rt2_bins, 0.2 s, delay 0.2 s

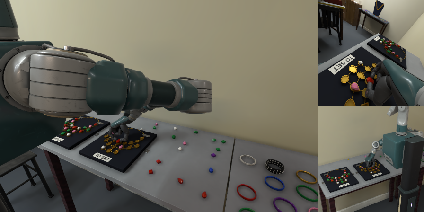R 387 52 28, -24 -4 -97, -19 98 0, 6, tips 18 31 107, 18 60 108, 7 44 64, -10 42 56, -22 41 51. Base. Camera -107 -435 491, 82 43 -39, 45 -89 -3

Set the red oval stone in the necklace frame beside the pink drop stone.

0 128 128 128 128 128 128 255 128 127 129 128 129 129 128 128 128 128 128 128 128 128 128 128 128 128
